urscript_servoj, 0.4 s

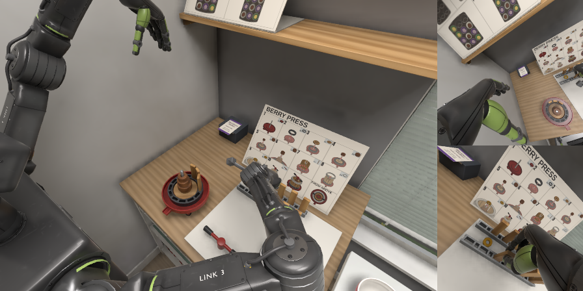R joints 105 46 -122 95 61 -49 70, 585 -261 960, 0 -1 -100, 99 -10 0, 0, tips 15 34 124, 17 54 125, 7 44 70, -10 40 62, -21 39 56. L joints 137 3 -86 28 96 -113 32, 500 92 1440, -22 -3 -97, -97 -9 23, 96, tips 15 12 123, 21 -106 124, 4 -106 125, -13 -107 122, -28 -104 102. Torso joints 457. Base. Camera 107 -417 1651, 58 43 -69, 58 -81 -2
servoj([1.8263, 0.8097, -2.1326, 1.6566, 1.0604, -0.8560, 1.2302]) # right
rq_move(255) # right
set_thumb([0.015, 0.034, 0.124]) # right
set_index([0.017, 0.054, 0.125]) # right
set_middle([0.007, 0.044, 0.070]) # right
set_ring([-0.010, 0.040, 0.062]) # right
set_little([-0.021, 0.039, 0.056]) # right
servoj([2.3920, 0.0454, -1.5019, 0.4904, 1.6673, -1.9740, 0.5609]) # left
rq_move(0) # left
set_thumb([0.015, 0.012, 0.123]) # left
set_index([0.021, -0.106, 0.124]) # left
set_middle([0.004, -0.106, 0.125]) # left
set_ring([-0.013, -0.107, 0.122]) # left
set_little([-0.028, -0.104, 0.102]) # left
set_torso([0.457])
set_base([0.000, 0.000, 0.0000])

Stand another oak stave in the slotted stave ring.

servoj([1.8592, 0.8189, -2.1186, 1.6659, 1.1040, -0.8779, 1.1870]) # right
set_thumb([0.016, 0.045, 0.121]) # right
set_index([0.018, 0.045, 0.122]) # right
set_middle([0.007, 0.044, 0.065]) # right
set_ring([-0.010, 0.040, 0.058]) # right
set_little([-0.021, 0.040, 0.052]) # right
servoj([2.3925, 0.0470, -1.5015, 0.4935, 1.6678, -1.9742, 0.5626]) # left
set_base([0.000, 0.000, 0.0003])
